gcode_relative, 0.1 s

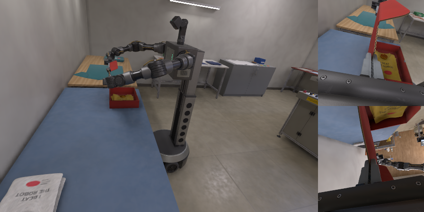R 656 -194 262, 2 94 -34, -100 1 -4, 2. L 647 195 262, 7 -94 -34, -100 -6 -4, 2. Base. Camera 622 1415 714, -27 -84 -46, -96 24 12

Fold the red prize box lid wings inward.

T1 G91 G1 X-2.0 Y-0.3 Z-0.1 A0.5 B0.2 C-2.5 S0.3
T2 G91 G1 X-1.2 Y-0.1 Z-0.4 A-0.5 B-0.2 C2.2 S0.2
